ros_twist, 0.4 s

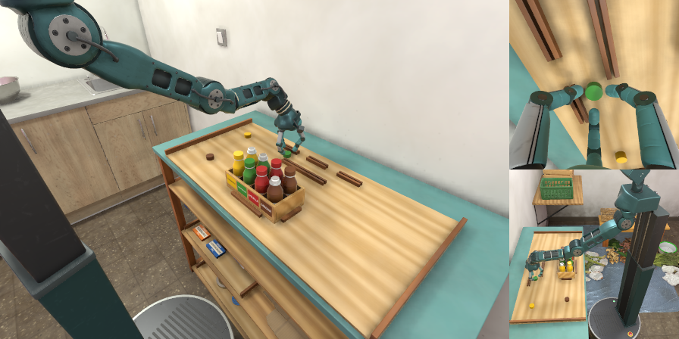R 652 -148 46, 1 -1 -100, -47 88 -1, 41, tips 0 -29 153, 25 15 153, -25 14 152. Base. Camera -151 -586 577, 66 49 -57, 58 -82 -4

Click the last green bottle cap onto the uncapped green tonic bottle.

twist: {linear: {x: -0.001, y: -0.002, z: 0.001}, angular: {x: -0.11, y: -0.11, z: -0.32}}
gripper: {position: 0.041}
thumb: {thumb_x: 0.000, thumb_y: 0.000, thumb_z: 0.000}
index: {index_x: 0.000, index_y: 0.000, index_z: 0.000}
middle: {middle_x: 0.000, middle_y: 0.000, middle_z: 0.000}
cmd_vel: {linear: {x: 0.000, y: 0.000}, angular: {z: 0.000}}
